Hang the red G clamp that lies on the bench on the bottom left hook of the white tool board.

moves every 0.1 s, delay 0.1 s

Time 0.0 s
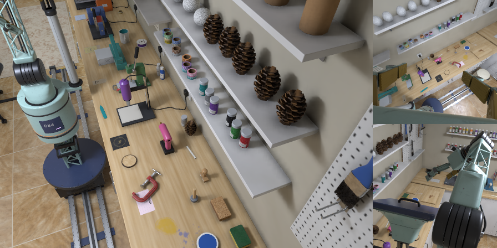C547 R359630511564576506480525405176e273594616

hold
B502500500
B509500500
B518500500
B528500500
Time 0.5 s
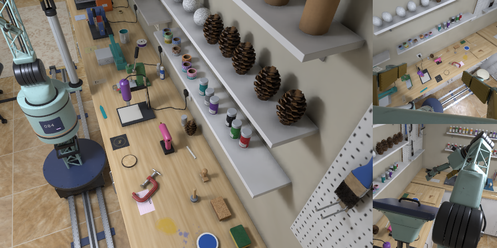C547 R359630509564576506480524405176e273594615

B537500500
B544500500
B551500499
B557500499
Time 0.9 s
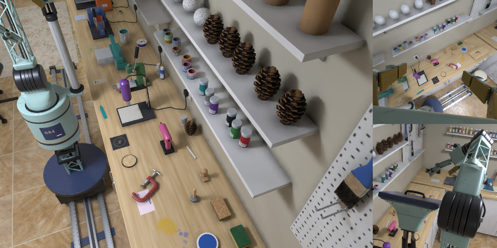C547 R365630494564576506479524405176e278594602

B562500500
B566501500
B568501500
B569500499
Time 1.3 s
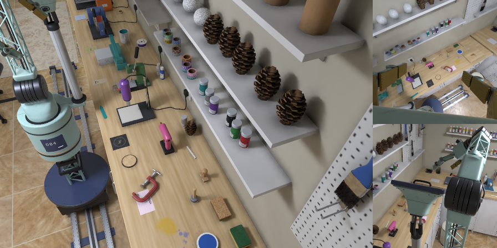C547 R375630470564576506480524405176e288594578

B569500500
B567500500
B564500500
B560501499
